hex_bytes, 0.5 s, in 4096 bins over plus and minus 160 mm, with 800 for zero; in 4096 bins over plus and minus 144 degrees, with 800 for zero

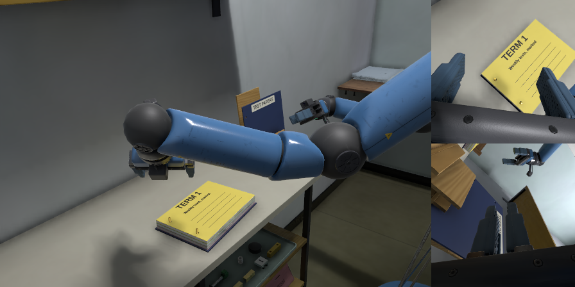R 243 419 1116, -69 -8 -72, 62 -57 -54, 13. L -125 360 684, -3 72 70, 100 5 0, 94. Base. Camera 1336, -2 41 91, 100 5 0

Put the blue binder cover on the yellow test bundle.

68558B50A7D07B96B7DBA800800800800800800002800800800
